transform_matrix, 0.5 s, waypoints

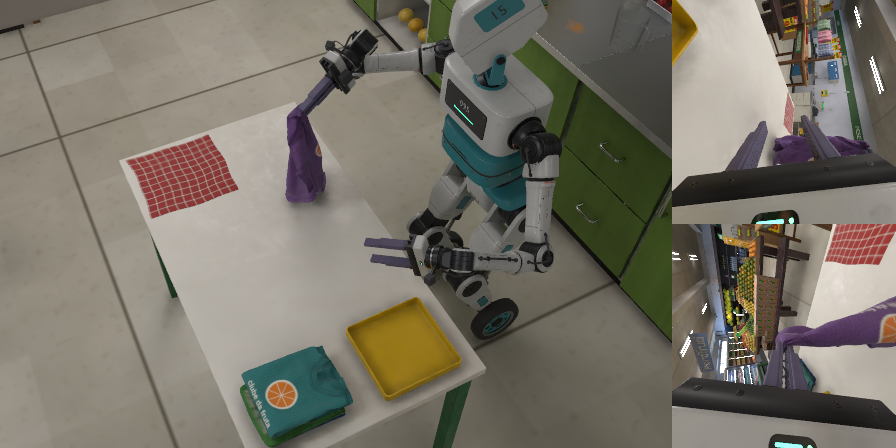R 609 -138 1227, 88 25 -41, -42 1 -91, 5. L 590 229 978, 64 -72 -27, 22 -17 96, 63. Base. Camera 1237 1257 2557, -29 -57 -77, -88 47 -1
right matrix: 0.222 -0.420 0.880 0.609 -0.969 0.005 0.247 -0.138 -0.108 -0.907 -0.406 1.227; gripper: 0.005
left matrix: 0.737 0.218 0.640 0.590 0.674 -0.165 -0.720 0.229 -0.051 0.962 -0.268 0.978; gripper: 0.063
base: 0.000 0.000 0.000

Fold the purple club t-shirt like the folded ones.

right matrix: 0.239 -0.219 0.946 0.614 -0.969 0.008 0.247 -0.106 -0.062 -0.976 -0.210 1.327; gripper: 0.002
left matrix: 0.796 0.110 0.596 0.590 0.606 -0.149 -0.782 0.233 0.003 0.983 -0.185 0.990; gripper: 0.066
